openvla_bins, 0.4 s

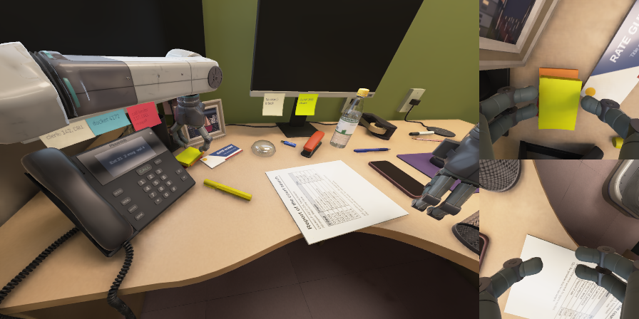R 386 91 334, -5 80 60, -76 36 -54, 35, tips 0 -27 130, 12 25 130, -12 25 131. L -159 -42 539, -11 78 62, 93 30 -22, 49, tips 0 34 135, 12 -32 133, -12 -32 133. Head -6 8. Camera 340, 5 -80 -60

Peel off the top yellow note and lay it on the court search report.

128 128 128 128 128 128 71 128 128 128 128 128 128 128 128 128 127 131 131 127 131 130 108 128 128 128 128 127 129 128 127 129 128 128
